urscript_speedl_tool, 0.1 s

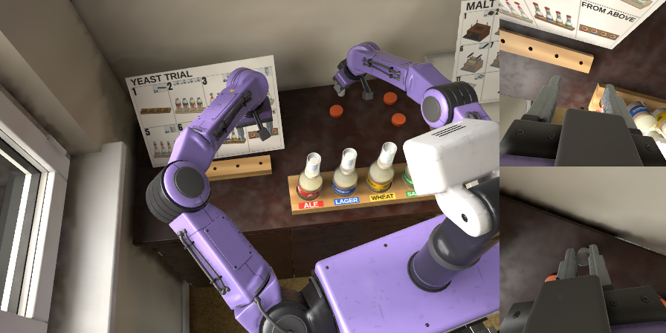R 173 1153 886, -19 94 28, 83 0 56, 21. L -93 988 631, -1 100 7, 99 0 17, 64. Base. Camera 1193, -10 88 47, 99 11 0

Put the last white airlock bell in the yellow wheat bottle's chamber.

speedl(in_tool([0.016, -0.001, -0.045, 0.00, 0.00, 0.00]), a=5) # right
rq_move(255) # right
speedl(in_tool([0.048, -0.214, 0.081, 0.11, 0.15, -1.08]), a=5) # left
rq_move(81) # left
set_base([0.000, 0.000, 0.00])
